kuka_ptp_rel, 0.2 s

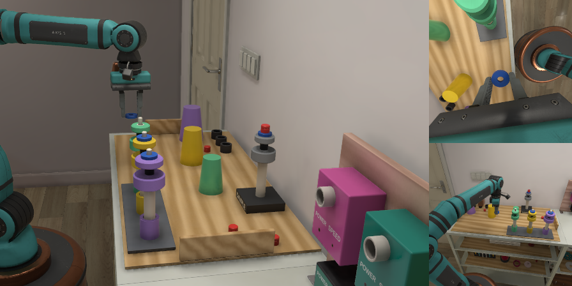R joints -11 -15 106 0 89 -115, 492 87 1034, 0 1 -100, -81 -59 0, 37. Base. Camera 1163 -1150 1436, -29 90 -33, 95 32 4

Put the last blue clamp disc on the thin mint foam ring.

PTP_REL {A1 3.92, A2 2.05, A3 -4.65, A4 0.00, A5 2.58, A6 -3.92}
GRIP(26.9)
